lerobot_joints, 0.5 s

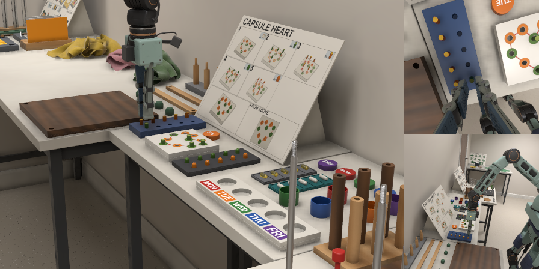R joints 3 51 17 97 -24 35 32, 541 83 65, 0 -1 -100, -8 -100 1, 16. Torso joints 437. Base. Camera -197 -1340 535, 51 80 -32, 84 -54 0
{"j1.pos": 3.1, "j2.pos": 51.1, "j3.pos": 17.0, "j4.pos": 97.2, "j5.pos": -23.9, "j6.pos": 35.2, "j7.pos": 32.4, "grip.pos": 12, "t1.pos": 437.1, "forward.pos": 0.0, "left.pos": 0.0, "turn_left.pos": 0.0}

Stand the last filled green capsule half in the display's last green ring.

{"j1.pos": 2.5, "j2.pos": 53.6, "j3.pos": 15.9, "j4.pos": 96.5, "j5.pos": -24.5, "j6.pos": 33.2, "j7.pos": 32.7, "grip.pos": 12, "t1.pos": 437.1, "forward.pos": -0.1, "left.pos": 0.0, "turn_left.pos": 0.0}
